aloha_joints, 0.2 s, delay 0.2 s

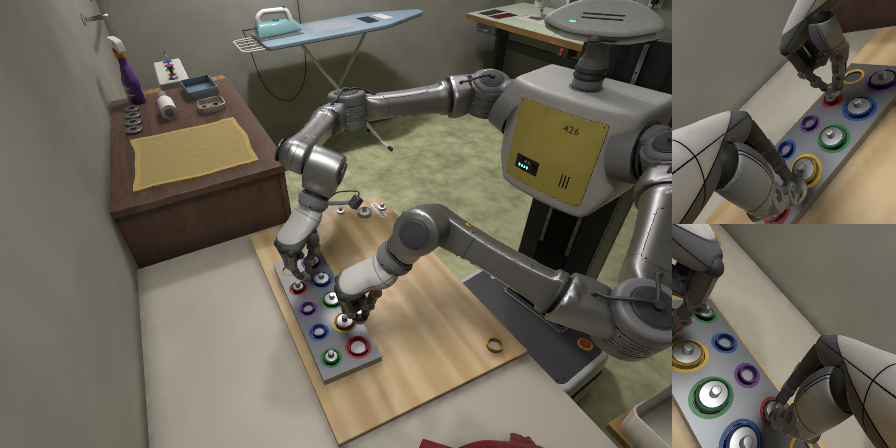R joints 79 46 -62 75 -113 66 -147, 760 -114 80, 0 -1 -100, 97 23 -1, 0, tips 17 39 134, 17 62 135, 7 48 68, -11 46 61. L joints 69 38 -54 100 54 -76 44, 725 46 79, -1 -1 -100, -90 44 0, 1, tips 16 -38 134, 17 -60 135, 7 -49 68, -11 -46 60. Torso joints 544. Base. Camera 1003 483 713, -38 -68 -62, -84 53 -7
[1.204, 0.666, -0.948, 1.738, 0.946, -1.325, 0.770, 0.00, 0.016, -0.038, 0.134, 0.017, -0.060, 0.135, 0.007, -0.049, 0.068, -0.011, -0.046, 0.060, 1.383, 0.806, -1.080, 1.307, -1.967, 1.153, -2.557, 0.00, 0.017, 0.039, 0.134, 0.017, 0.062, 0.135, 0.007, 0.048, 0.068, -0.011, 0.046, 0.061, 0.544, 0.000, 0.000, 0.000]

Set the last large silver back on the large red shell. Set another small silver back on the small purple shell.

[1.200, 0.701, -0.933, 1.652, 0.979, -1.270, 0.682, 0.00, 0.017, -0.048, 0.131, 0.019, -0.050, 0.131, 0.007, -0.049, 0.067, -0.011, -0.046, 0.060, 1.436, 0.652, -1.092, 1.124, -1.973, 1.126, -2.615, 0.00, 0.018, 0.050, 0.131, 0.019, 0.052, 0.132, 0.007, 0.048, 0.068, -0.011, 0.047, 0.061, 0.543, 0.000, 0.000, 0.000]
